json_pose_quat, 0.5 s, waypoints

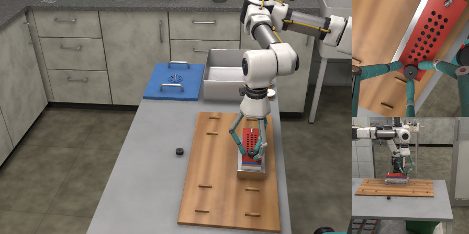R 464 35 100, 0 0 -100, -98 20 0, 33, tips 0 -23 200, 20 11 200, -20 12 200. Camera 659 1005 889, 2 -83 -56, -100 0 -4
{"arm": {"position": [0.464, 0.035, 0.100], "rotation": [0.000, 0.634, -0.774, -0.001], "gripper": 0.033, "thumb": [0.000, -0.023, 0.200], "index": [0.020, 0.011, 0.200], "middle": [-0.020, 0.012, 0.200]}}

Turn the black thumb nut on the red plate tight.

{"arm": {"position": [0.464, 0.034, 0.101], "rotation": [-0.001, 0.642, -0.767, -0.001], "gripper": 0.023, "thumb": [0.000, -0.017, 0.200], "index": [0.015, 0.008, 0.200], "middle": [-0.016, 0.009, 0.200]}}
